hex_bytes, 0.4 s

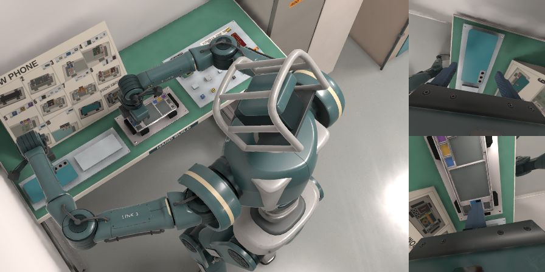R -164 1687 886, 0 100 1, 60 0 -80, 0. L -423 1648 677, 0 100 0, -59 0 80, 88. Base. Camera 1725, 3 90 44, 100 -4 0

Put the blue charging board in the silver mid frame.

8018057BF800800800FF9800800800800800800345800800800
